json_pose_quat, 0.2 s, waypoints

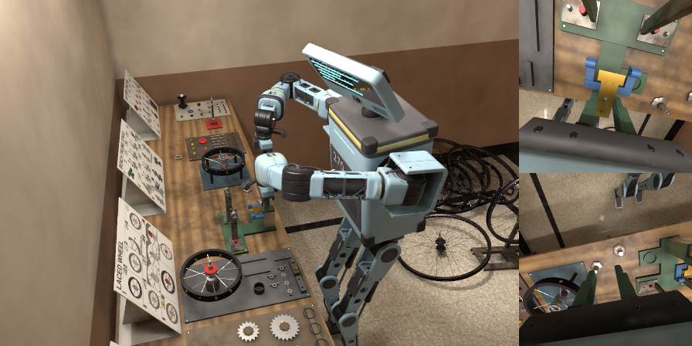R 308 -324 174, 2 -1 -100, -1 100 -1, 34. L 357 -107 102, -1 0 -100, -2 -100 0, 27. Base. Camera 678 1125 1166, -19 -79 -58, -97 24 -1
{"right": {"position": [0.308, -0.324, 0.174], "rotation": [0.011, -0.003, 1.000, -0.003], "gripper": 0.034}, "left": {"position": [0.357, -0.107, 0.102], "rotation": [0.001, 1.000, -0.008, -0.003], "gripper": 0.027}, "base": [0.000, 0.000, 0.000]}

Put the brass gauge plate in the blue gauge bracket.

{"left": {"position": [0.357, -0.107, 0.101], "rotation": [0.004, 1.000, -0.008, -0.006], "gripper": 0.042}}
